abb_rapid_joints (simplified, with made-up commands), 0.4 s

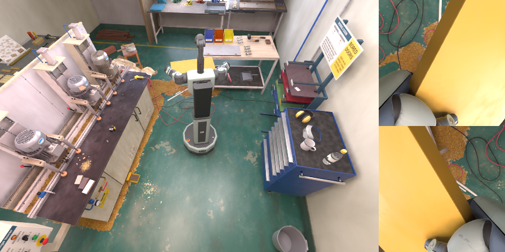R joints 75 31 56 102 -24 61 90, 586 -90 950, 96 18 20, 20 1 -98, 12, tips 14 30 103, 18 54 105, 5 55 104, -10 54 101. L joints 79 28 51 102 -22 64 97, 586 87 948, 96 -17 20, -21 -2 98, 12, tips 12 -29 102, 16 -55 105, 3 -54 104, -10 -53 101. Torso joints 823. Base. Camera -1273 217 2351, 57 -3 -82, -11 -99 -4
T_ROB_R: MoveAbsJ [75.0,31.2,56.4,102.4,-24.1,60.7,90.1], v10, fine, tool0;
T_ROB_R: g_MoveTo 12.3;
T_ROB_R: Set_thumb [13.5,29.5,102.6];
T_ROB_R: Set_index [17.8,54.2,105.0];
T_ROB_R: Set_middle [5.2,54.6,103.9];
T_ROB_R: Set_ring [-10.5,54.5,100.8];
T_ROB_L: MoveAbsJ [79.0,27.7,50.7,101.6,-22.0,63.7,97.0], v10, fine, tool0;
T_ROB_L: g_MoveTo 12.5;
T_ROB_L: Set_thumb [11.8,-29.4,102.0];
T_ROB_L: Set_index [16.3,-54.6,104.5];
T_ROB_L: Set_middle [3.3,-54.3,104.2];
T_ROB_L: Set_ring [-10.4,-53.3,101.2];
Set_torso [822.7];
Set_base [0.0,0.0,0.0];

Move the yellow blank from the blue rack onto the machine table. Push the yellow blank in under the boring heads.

T_ROB_R: MoveAbsJ [75.8,29.8,53.1,101.9,-29.9,61.3,88.2], v500, fine, tool0;
T_ROB_R: g_MoveTo 0.0;
T_ROB_R: Set_thumb [17.0,56.5,89.5];
T_ROB_R: Set_index [16.4,25.3,89.1];
T_ROB_R: Set_middle [4.4,37.4,95.8];
T_ROB_R: Set_ring [-9.6,47.3,98.2];
T_ROB_L: MoveAbsJ [80.0,27.2,48.4,102.0,-25.7,63.6,96.6], v500, fine, tool0;
T_ROB_L: g_MoveTo 0.0;
T_ROB_L: Set_thumb [12.2,-51.2,92.1];
T_ROB_L: Set_index [16.8,-29.5,92.6];
T_ROB_L: Set_middle [4.0,-39.0,96.6];
T_ROB_L: Set_ring [-9.7,-44.4,98.0];
Set_base [-5.4,37.6,15.1];
